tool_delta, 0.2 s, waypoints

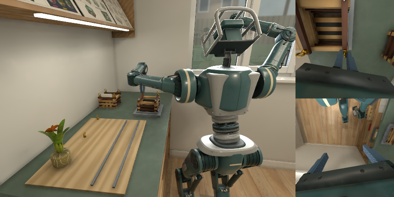R 549 93 1130, 0 100 0, -99 0 -12, 110. L -50 402 1302, -1 100 0, -91 -1 41, 13. Base. Camera 550, -1 34 94, 100 2 0

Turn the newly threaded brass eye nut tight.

R500500500 L500500500500500534494 B500500500
